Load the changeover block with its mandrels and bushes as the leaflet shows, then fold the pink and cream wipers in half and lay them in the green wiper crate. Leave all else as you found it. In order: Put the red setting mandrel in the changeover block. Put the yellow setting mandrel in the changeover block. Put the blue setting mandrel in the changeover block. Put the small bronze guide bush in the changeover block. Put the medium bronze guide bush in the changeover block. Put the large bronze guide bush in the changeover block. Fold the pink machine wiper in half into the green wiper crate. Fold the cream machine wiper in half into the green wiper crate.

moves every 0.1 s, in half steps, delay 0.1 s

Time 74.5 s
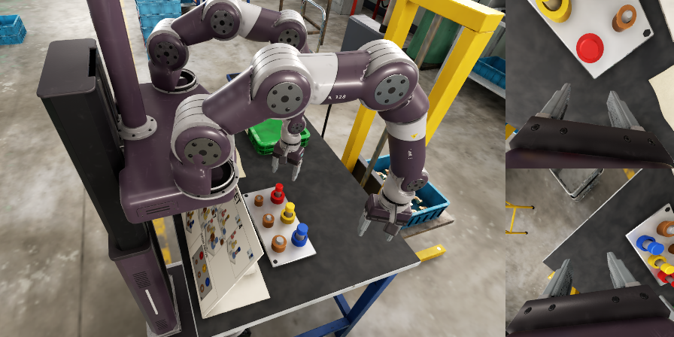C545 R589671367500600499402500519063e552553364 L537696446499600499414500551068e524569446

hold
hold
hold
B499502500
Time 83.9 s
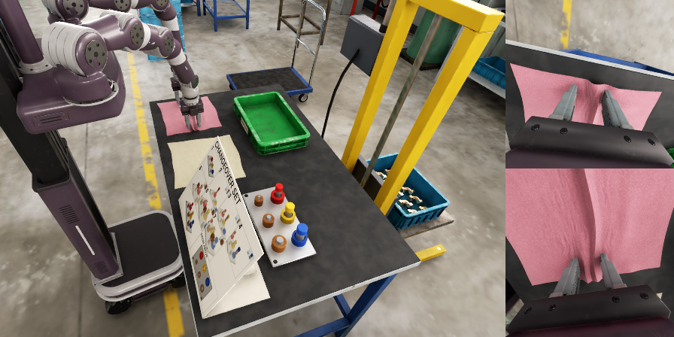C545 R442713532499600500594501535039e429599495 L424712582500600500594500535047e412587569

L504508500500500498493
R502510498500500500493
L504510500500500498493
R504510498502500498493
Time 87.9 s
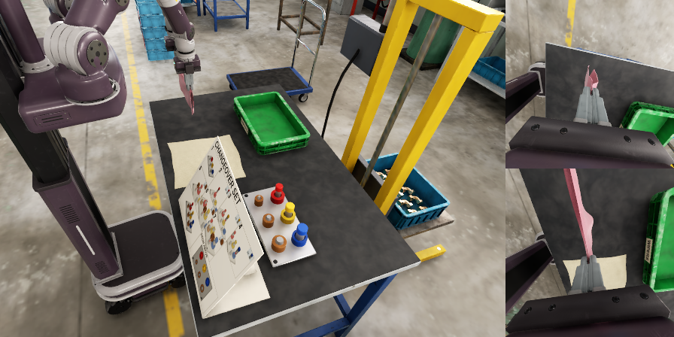C545 R442664533500600500594500535003e428551492 L424664582500600499594500535003e407541563

B520491501
B533485501
B542481501
B548479501
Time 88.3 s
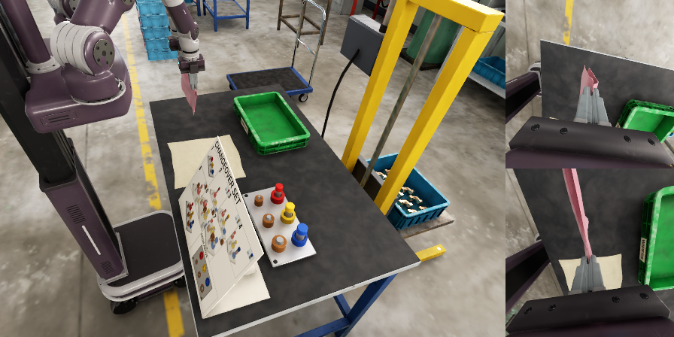C545 R449664533501600500594499535003e436551493 L430663582501600499594499535003e416541563

B548479501
B542482501
B531487501
B518492500
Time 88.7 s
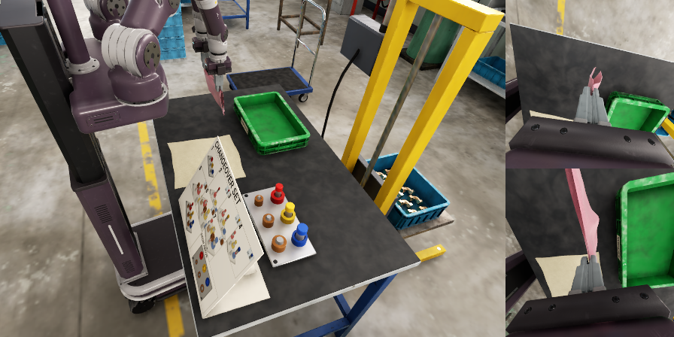C545 R474665535499600500594501535003e458551494 L455664583500600499594501535003e438541565

hold
hold
hold
hold
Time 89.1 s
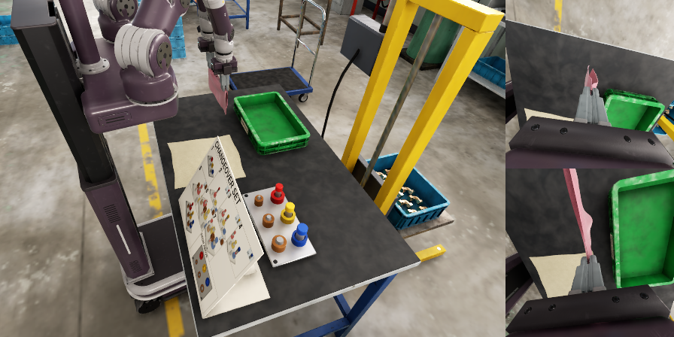C545 R477664535500600500594500535003e463550494 L459663583500600499594500535003e442540565

hold
hold
hold
hold
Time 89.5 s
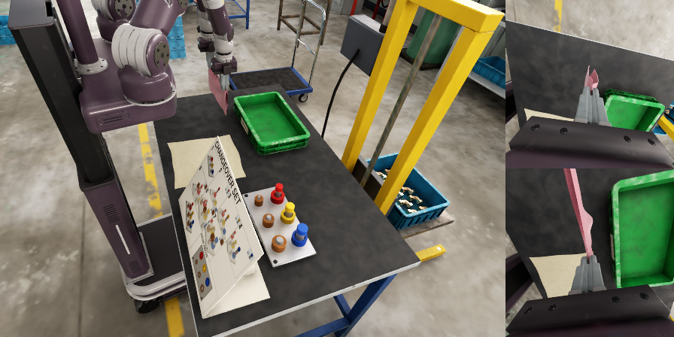C545 R478665535500600500594500535003e463551494 L459664584500600499594500535003e443541565

hold
hold
L500498498
hold
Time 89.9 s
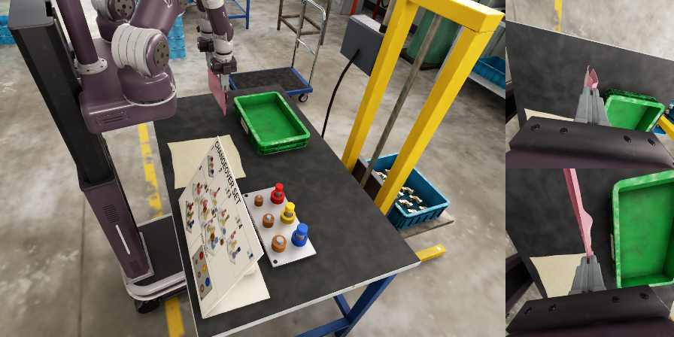C545 R477665535500600500594500535003e463551494 L459664584500600499594500535003e442541565

hold
hold
hold
hold
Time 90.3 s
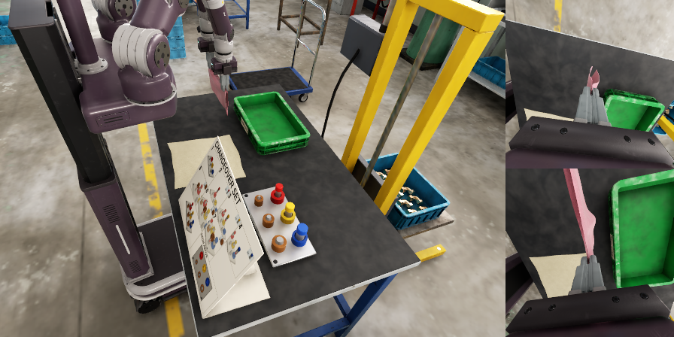C545 R478665535500600500594500535003e463551494 L459664584500600499594500535003e443541565

R502498496 L502498498
R516498495502500498500 L516498495
R536498492504500498500 L536496492
R559496487506500496500 L559496487
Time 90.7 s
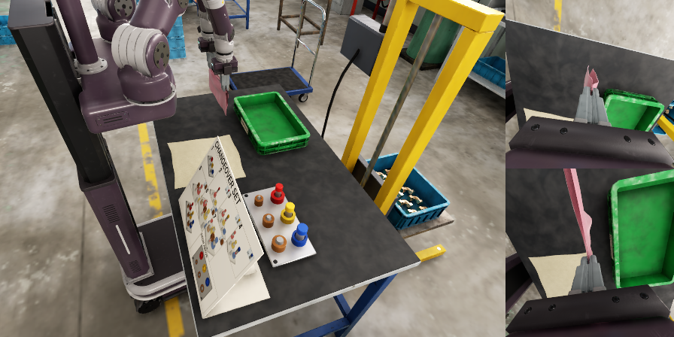C545 R479665535500600501594499535003e464551494 L460664583500600499593500535003e443541564

R575496485508500494500 L573496483
R585496484510502492500 L583496482502502500500
R589496484510502492500 L589496482
R589496484508500490500 L589496482
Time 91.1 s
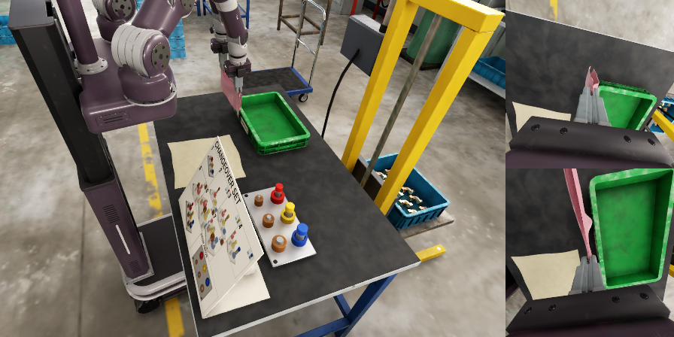C545 R495664532503600507594495534003e472551490 L476663581500600500594500535003e451544559

R589496484508500490500 L589496482
R589496482508502490500 L587498482
R591494482507502488500 L589496482500500496500
R591494482507500488500 L591496482504502490500
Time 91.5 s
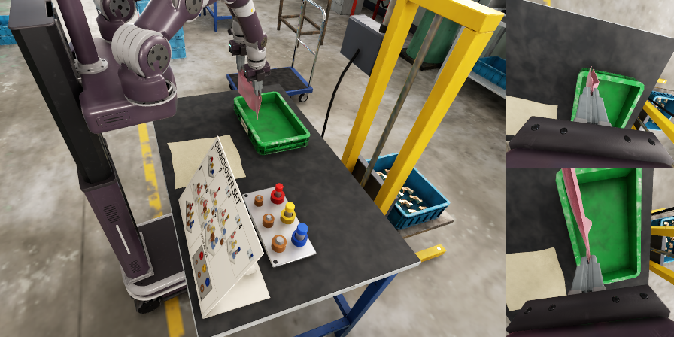C545 R515664529509599513593487533003e482553485 L496663578499600500594500534003e459552553

R589496482507500488500 L593496484509502482500
R589494482507502486500 L595496484511500476500
R589494482505502486500 L595494484511500472500
R583494482497502486500 L589494486511502472500
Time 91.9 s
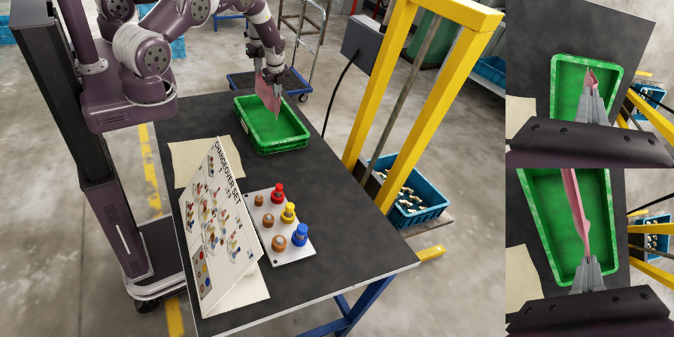C545 R535664526517597518592478532003e490557480 L516663575510599506594489533003e465559547

R573496481491504484500 L579496488509502474500
R555496486489504485500 L558496491505500480500
R535496490490504490500 L536496494501500488500
R516496493494502494500 L516496497498500494500
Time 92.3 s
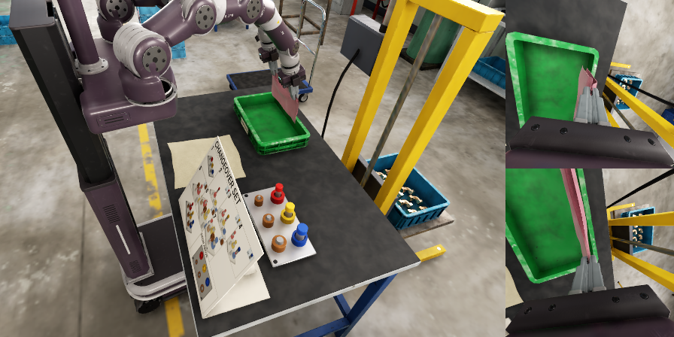C545 R551663523526596513590471531003e495564478 L534662572527596511590471532003e468564543

hold
hold
hold
hold
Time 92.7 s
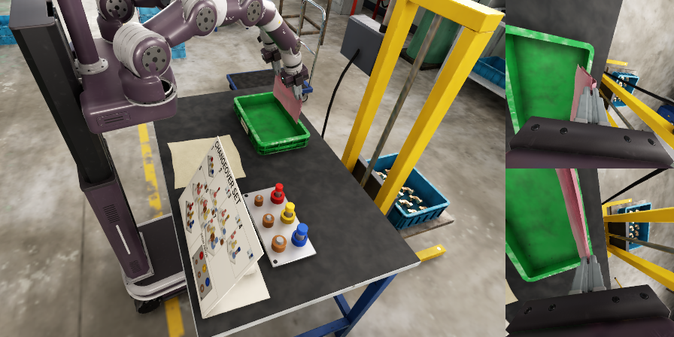C545 R553663522529595510590469531003e495565478 L536662572529595510590469532003e468565543

hold
hold
hold
hold
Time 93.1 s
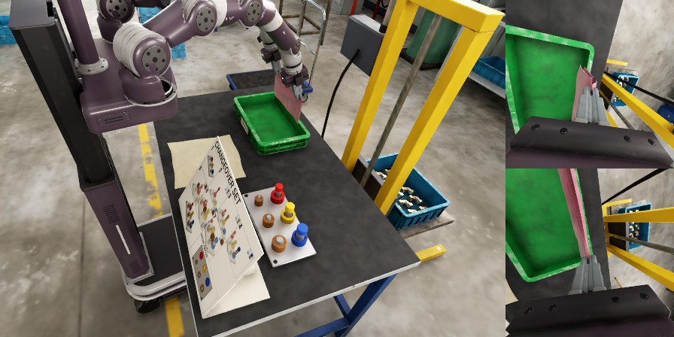C545 R553663522529595511590469531003e495565478 L536662572529595510590469532003e468565543

hold
hold
hold
hold
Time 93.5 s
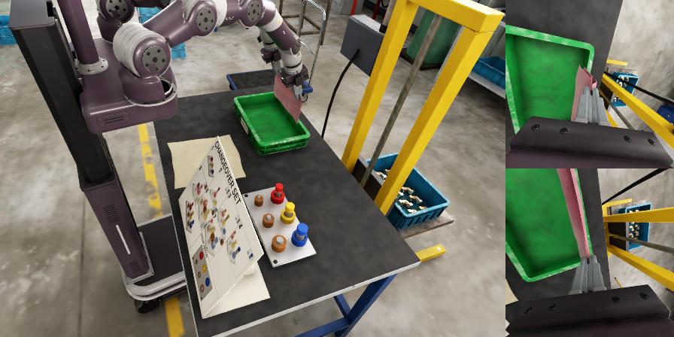C545 R553663522529595511590469531003e495565478 L536662572529595510590469532003e468565543

R498520498 L496520500
R500544500 L496542502
R500558500 L498558502
R500564500500498498500 L498566502
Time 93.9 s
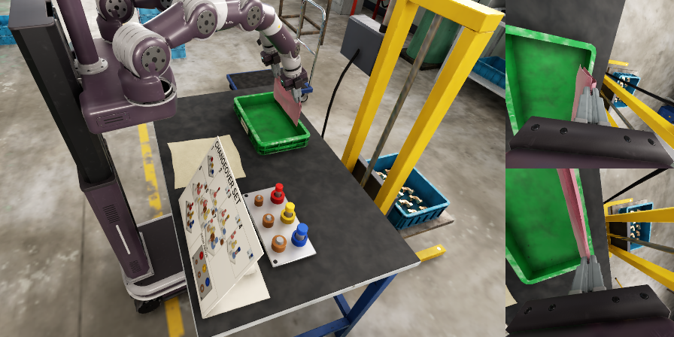C545 R553668522529595510590470531003e496570479 L536667572529595510590469532003e468570543

R496566500 L492566500
R488564497 L484562497
R474554491 L472554493
R463546486 L461546486
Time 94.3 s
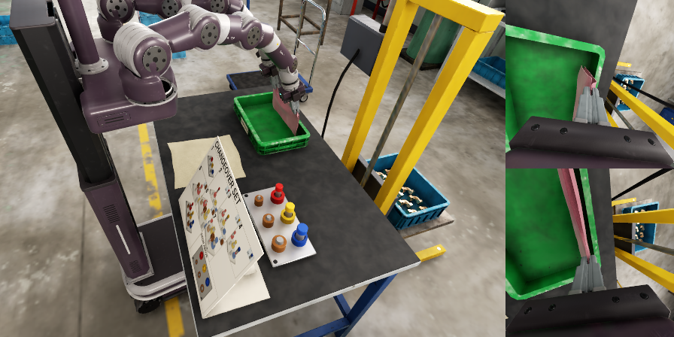C545 R553682523529595510590470532003e496583479 L535681572529595510590470532003e468582543

R457540484 L457540484
R455540482 L455538484
R457540482 L455538486
R457540484 L457538486
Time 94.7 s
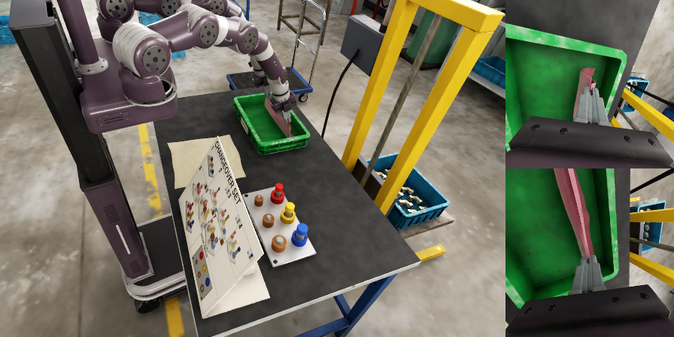C545 R544692520529595511589469532003e493585480 L526691569529595510590469532003e468583544

R457540484 L457540484
R457540482 L457540484
R457538482 L457538484
R457538484 L459536484
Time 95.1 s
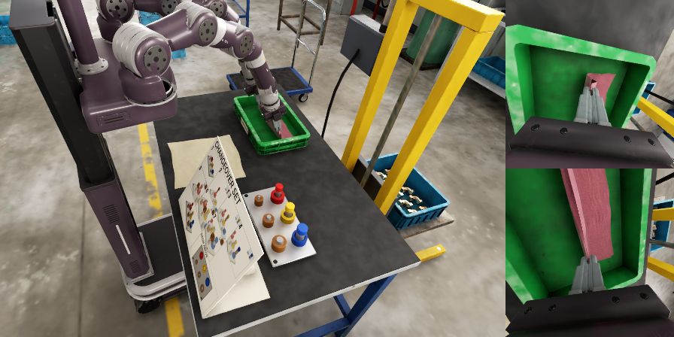C545 R535701516529595510589469532003e490589480 L517700566529595510590469532003e468585544

R463534486 L463532486
R471526487 L468524489
R482514491 L480512493
L488504495
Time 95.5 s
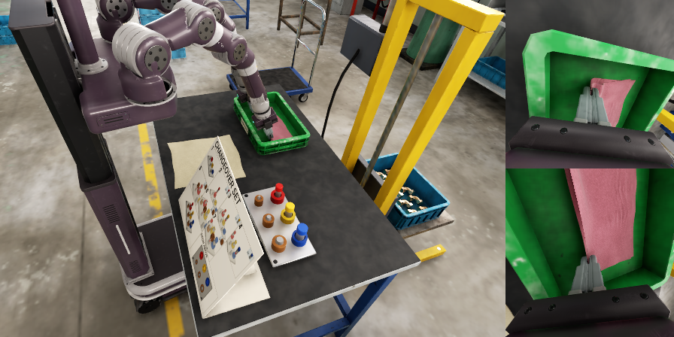C545 R527709513529595510589469532003e485595479 L510708563529595511590469532003e464590543

hold
L494500498500500500500
hold
L496498498
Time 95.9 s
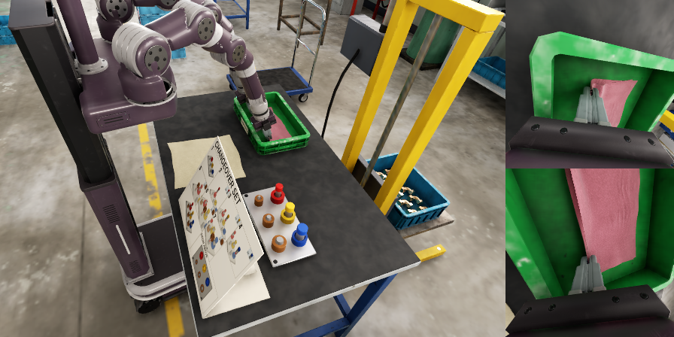C545 R527710513529595511590469532003e485595479 L509708563529595511590469532003e463591543

hold
hold
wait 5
R500498498500500498520 L498498498500500500520
R500498498498500498500
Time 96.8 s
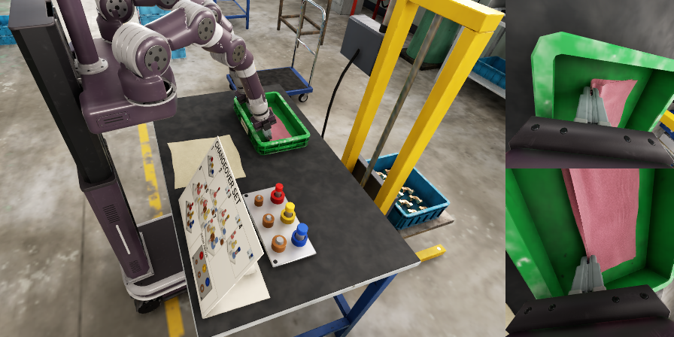C545 R527710513529595510590469532003e485595479 L509708563529595511590469532003e463591543

R496494498498500498500 L494494498
R484478493 L482478493
R477462487498500498500 L474460491
R493464476492502494500 L478454491
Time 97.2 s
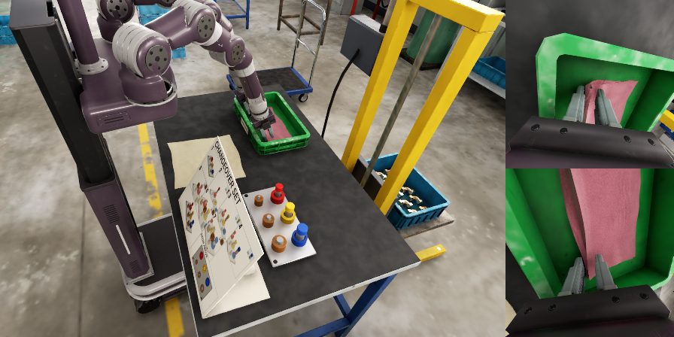C545 R526708513530595510589469533023e483594479 L508707562529595510590469532023e462590542

R517474469485498487500 L490454496
R533476487485476483500 L498450498
R533474514487454481500e464542454 L498444498
R529472525487446481500 L498450498
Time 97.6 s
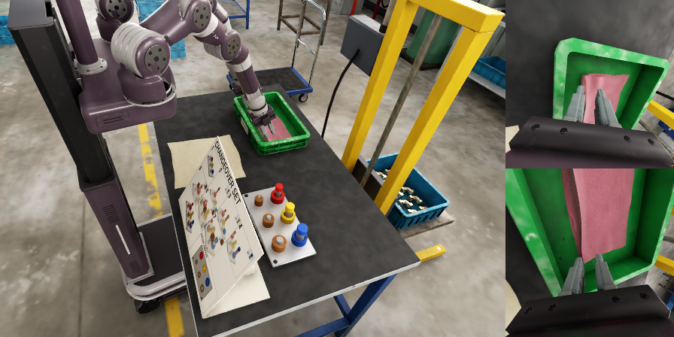C545 R527702508536593504586465538023e481590477 L505698561529595511590469532023e459580541

R523468527487440481500 L496462498
R521470529487442481500 L496480498
R519470531489442483500
R516470535489444483500
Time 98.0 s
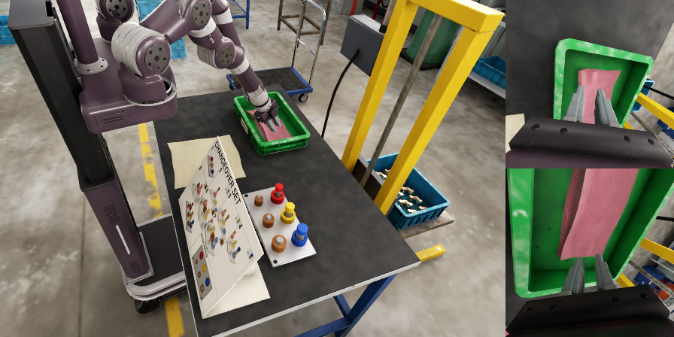C545 R534696515546588514552461576023e477593471 L505688561529595511590469532023e459571541

R513472533487444481500
R507474532487444481500
R503474532487444483500 L496498498
R499474532487444483500
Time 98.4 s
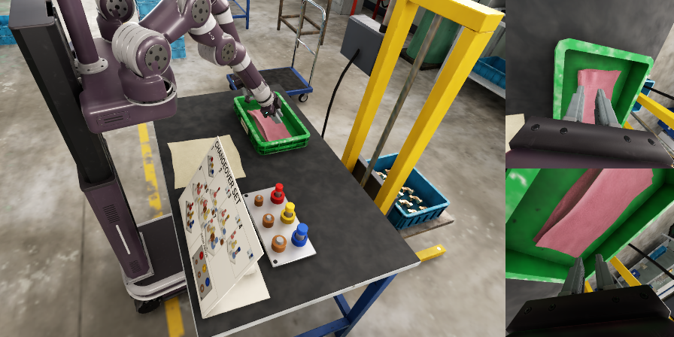C545 R537690523548583527509465593023e477591471 L505688561529595510590469532023e460571541

R497474532487444481500
R493478530487444481500
R487482523487448485500
R478494503482462497500
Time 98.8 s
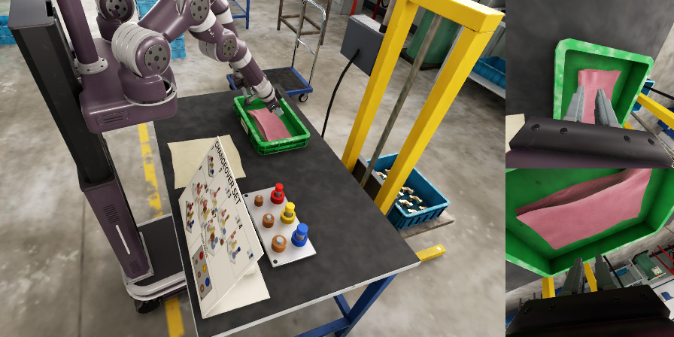C545 R537685529546581537470475592023e478588472 L505688561529595511590469532023e460571541

R471508481480480509500
R473512475483492513500
R479508477487500511500
R483506477489502512500
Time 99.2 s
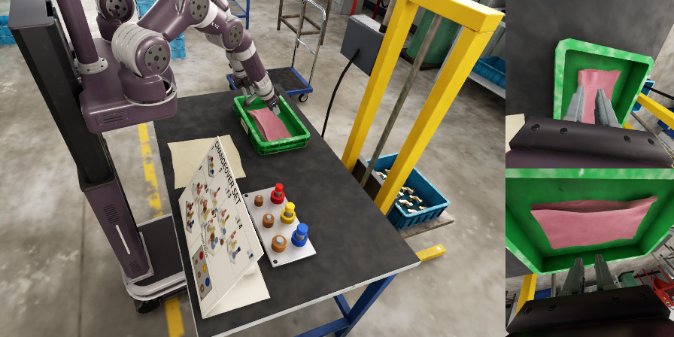C545 R532686529535587536448487584023e483580476 L505688561529595511590469532023e460571541

R483504477489502512500
R483506477490502510500
R481506477490502510500
R483506479490502510500
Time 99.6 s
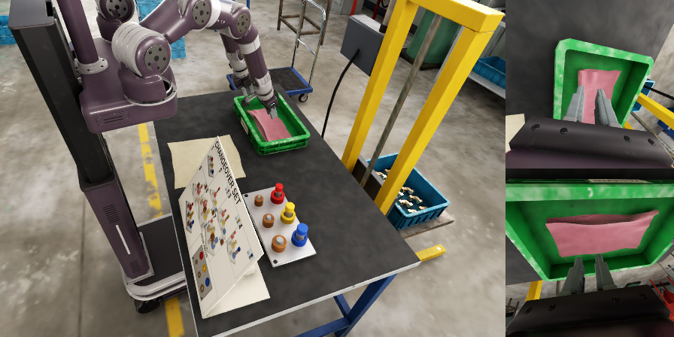C545 R529687525528592528450489586023e488574481 L505688561529595511590469532023e459571541

R483504479492502510500
R481504473490502510500
R479500471490502510500
R477500475489502514500
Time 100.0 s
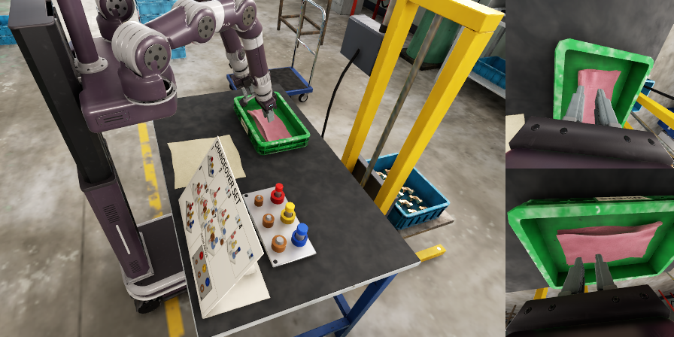C545 R525689520522595521452493587023e492570485 L505688561529595510590469532023e460571541

R477500477487502515500
R477500477485502517500
R469498477487500519500
R475496479489500514500
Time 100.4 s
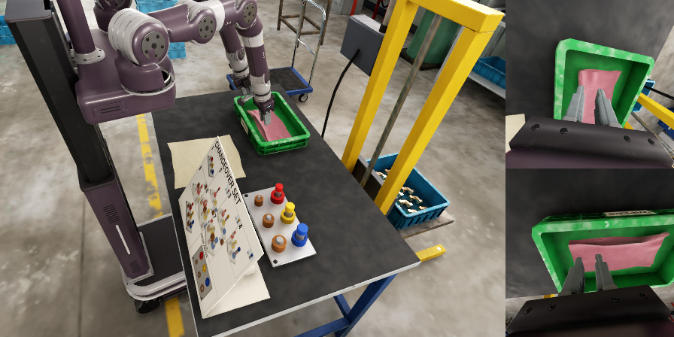C545 R522689515517598513454496589023e492569485 L505689561529595510590469532023e460572541

R477496473487502513500
R473494469485504515500
R477494473487502511500
hold
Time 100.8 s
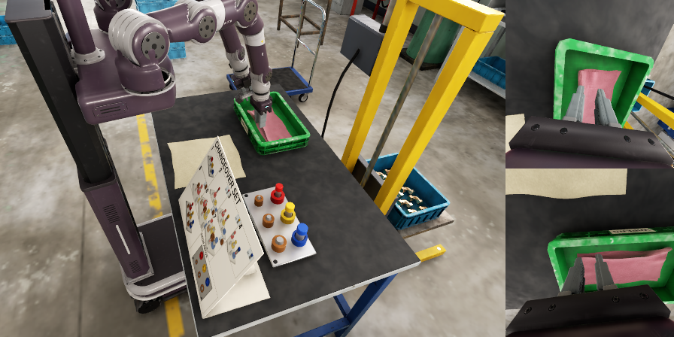C545 R515689509504600502455500589023e492568485 L505688561529595510590469532023e459572541

hold
hold
B497498500
B487495500
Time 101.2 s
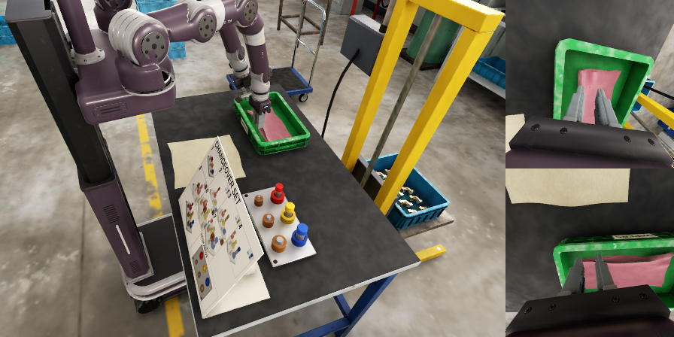C545 R514689508502600499455502589023e492567485 L505688561529595510590469532023e459571541

B475490500
B464485500
B454480500
R494494492 B448478501
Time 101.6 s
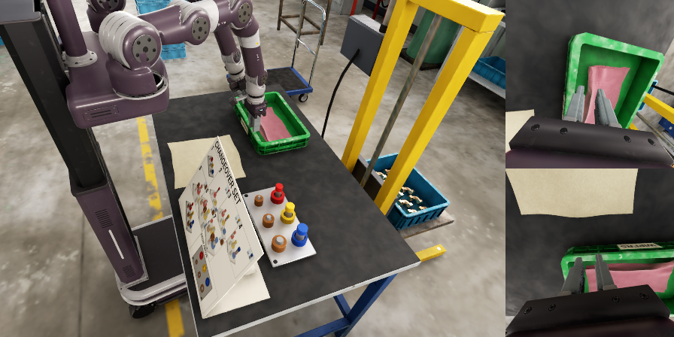C545 R508689500501600499455502589023e485567477 L499689554529595510590470532023e452571533

B445476501
B444476500
B447478500
B453480500
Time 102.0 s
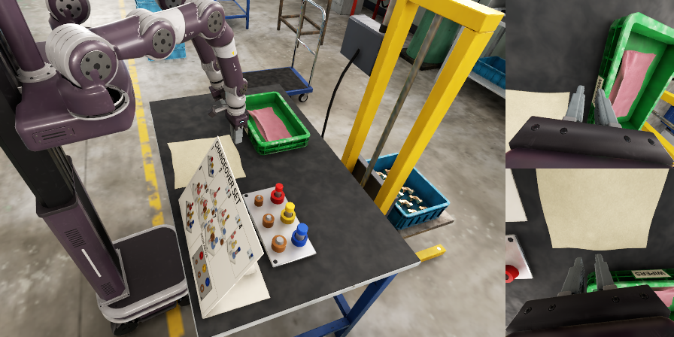C545 R490688479502600499455502589023e468567457 L481688533529595511590469532023e436571513

B460483500
B470488500
B482493500
hold
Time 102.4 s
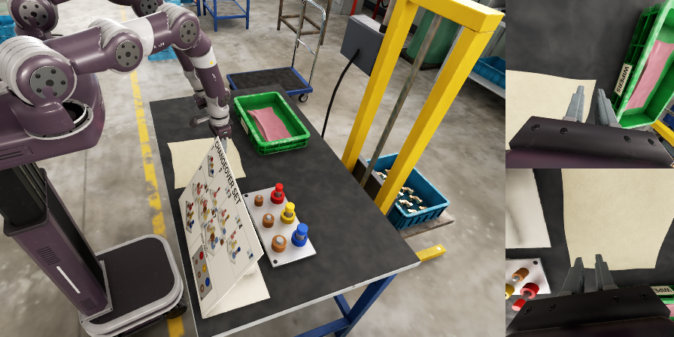C545 R478688465502600499455501589023e456568442 L469688519529595511590469532023e423572499

hold
R502480504500508502504 L500504504502500504507 B500500500
R498450500502518504513 L494500498502502506512
R492420492502532502500 L487496487502502506500
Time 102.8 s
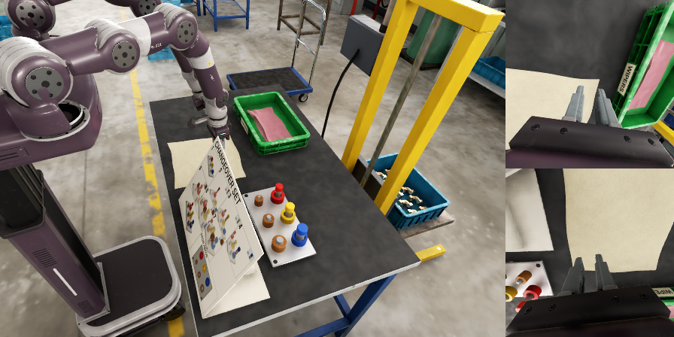C545 R477687464501600499457501590027e455566441 L468689518528595511590470532030e424571498

R489404487500544500511 L481500483500502508504
R488408489500550502500 L481508487498502508500
R488422491500554502511 L482514489496502508504
R486446489500558502500 L484516489496502508500
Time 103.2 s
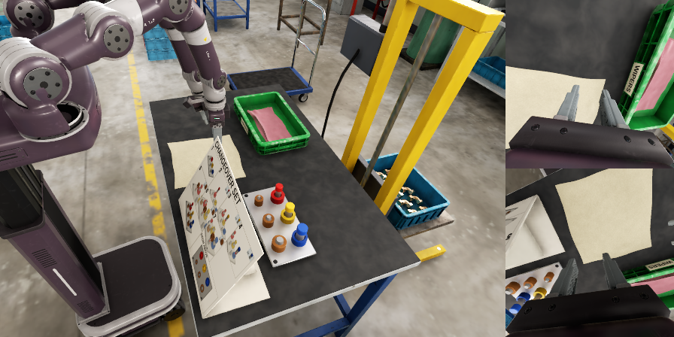C545 R475668462500600500486500599047e453548439 L465690515522597510592475531039e428569499

R483468485500558502507 L481516485498502508504
R483490483500558500500 L477518483498502508500
R483510483500558500500 L475520483498500508505
R483532485500556502500 L477520483498500508500
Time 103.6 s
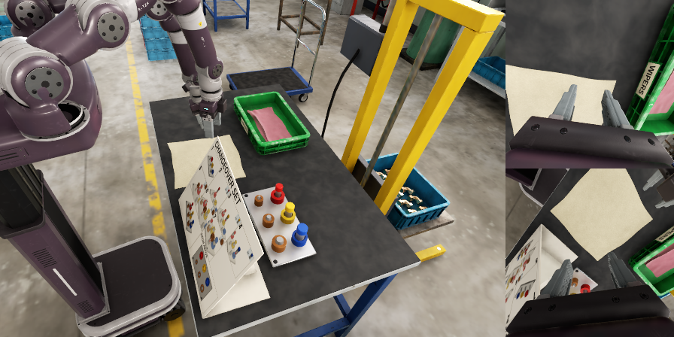C545 R473661460500600500525500597065e451539437 L462693513518598507594481530047e430571499

R485546487500556500500 L479520485498502510505
R488564489500558500500 L481520485498502510500
R488578491500556500500 L483518487498502510505
R492590494500554500500 L486516489498502510500
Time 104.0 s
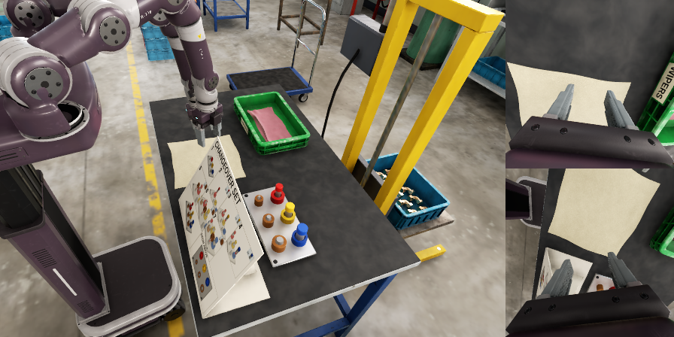C545 R469671457500600500568501573065e452547439 L457699509511599504595488529057e431575498

R494598494502552500500 L488514489498502508503
R496600494502546498500 L490510492498502508500
R498592498502538498500 L490508494498502508500
R496572498502528498500 L492508496498502508500
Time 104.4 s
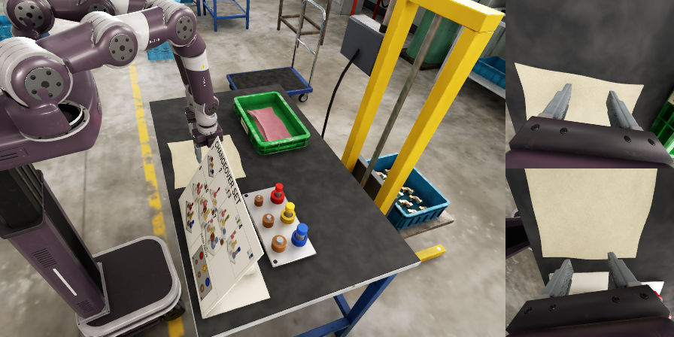C545 R468693456499600499591501541065e454567441 L454702508504600502596495528065e431578497

R498546498500518498500 L496504498498500506500
R498522500 L498500498498500502500
R498506500502502500500
hold
